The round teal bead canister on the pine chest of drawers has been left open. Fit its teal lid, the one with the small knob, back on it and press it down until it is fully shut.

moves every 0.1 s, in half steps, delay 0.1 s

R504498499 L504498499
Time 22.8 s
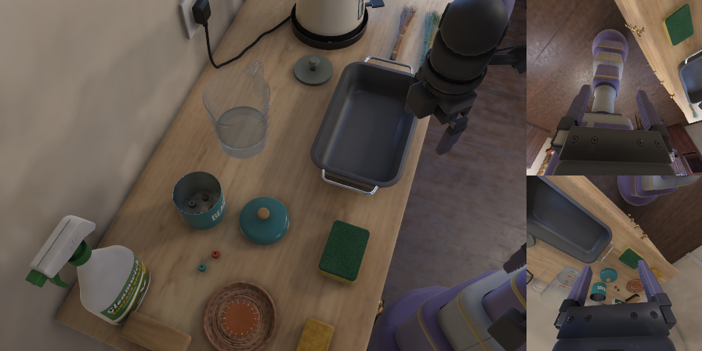C560 R551632342500600500539500408068e583598385 L565622279500600500461500592068e577581225

Re499508498
Re499518492
R502500499500500500474e499526487
R492502497500488504500e496508495
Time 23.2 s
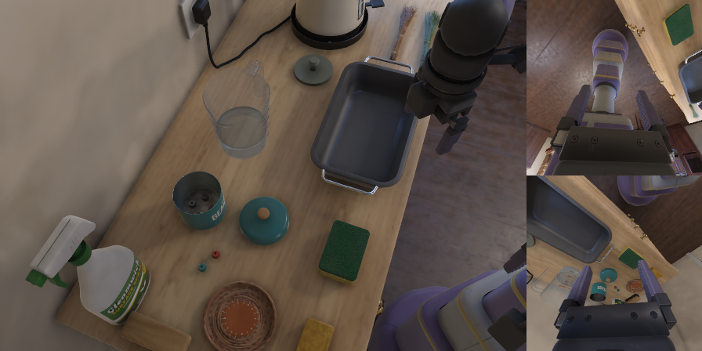C560 R550632342500600500539500408054e584602384 L565622279500600500461500592068e577581225

R479506491498470512500e490476508
R460512486499448520500e481462512
R445518481502430527500e475466508
R438520480508422531500e468468502
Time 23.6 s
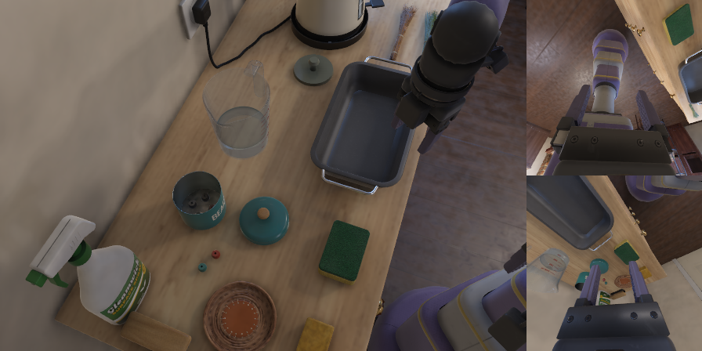C560 R542635339487599498569507428042e580596385 L565622279500600500461500592068e577581225

R436520481515420533500e462468496
R436518481523422531500e455472490 L504500499
R439518482531426529500e458502482
R439516483537430528500e469540471
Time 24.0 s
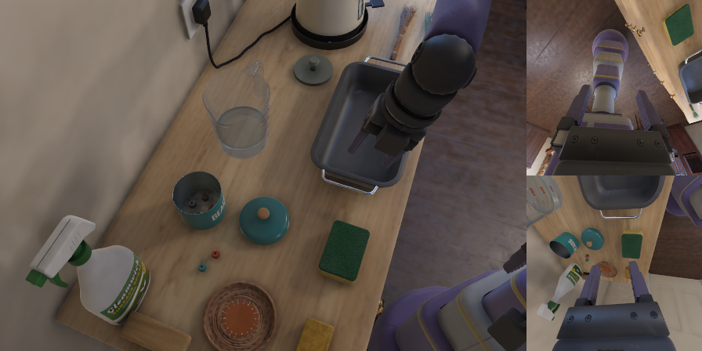C560 R529640336469595500592530473042e573591384 L565622279500600500461500592068e577581225

R439516483543430526500
R439516483551432520500
R439516483557436518500
R439516483562438514500
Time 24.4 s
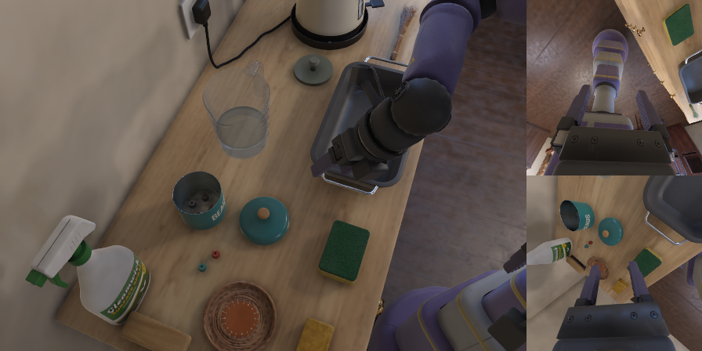C560 R513645332449585512581542541042e565603374 L565622279500600500461500592068e577581225

R442516485566442508500
R449512486564450504500
R459510489556460501500
R468508491545470499500
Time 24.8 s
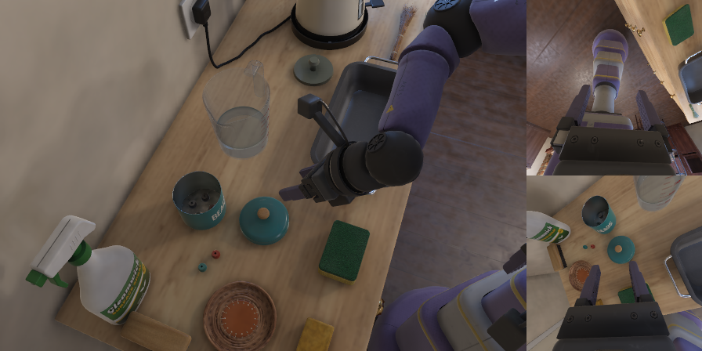C560 R501648329439574529556515581042e558608364 L565622279500600500461500592068e577581225

R480504493532480498500
R490500496519488499500
hold
hold
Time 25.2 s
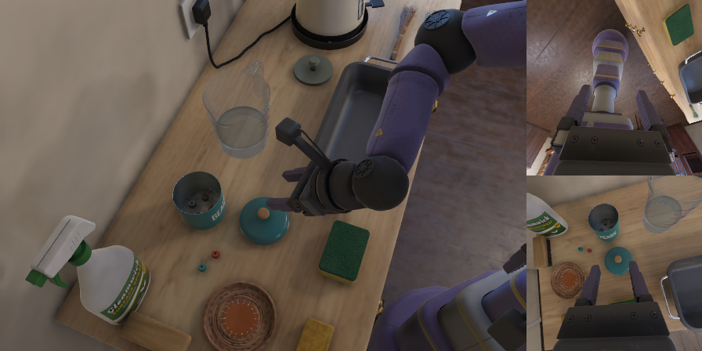C560 R498649328437569534547500588042e556609360 L565622279500600500461500592068e577581225

R504498499500500500500
hold
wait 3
R506496498
hold
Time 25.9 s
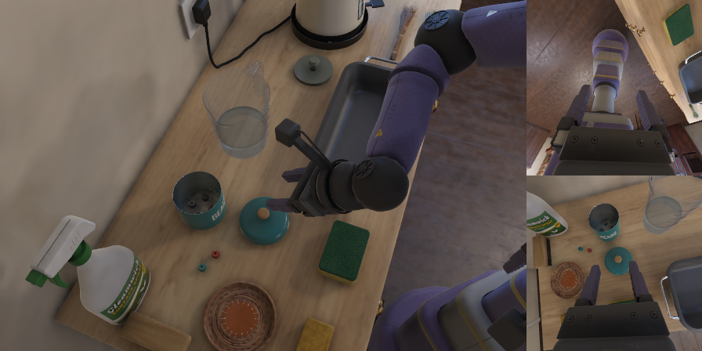C560 R498649328437570534547500588042e556609360 L565622279500600500461500592068e577581225

hold
hold
R504502500 L504502499
R504514500e499518496 L504514499e500524500
R504530499e498536494 L504532499e498548501
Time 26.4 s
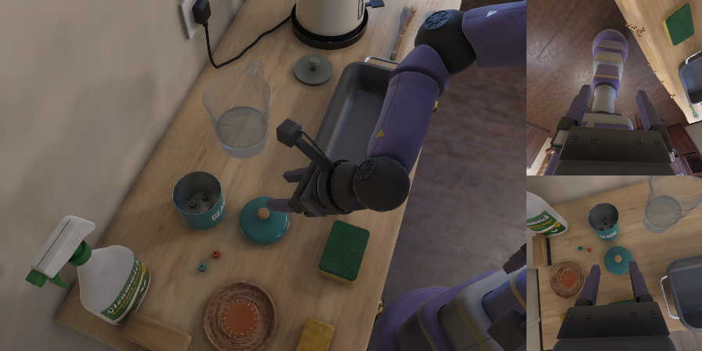C560 R498650328437570534547500588042e556610360 L565624279500600500461500592068e577583225

R504544499e498546494 L502546499e498558501
R502552499e498548494 L502552499e498560501
R502548499e498546494 L504548499e498558501
R504540499e497542497 L504540499e498550501
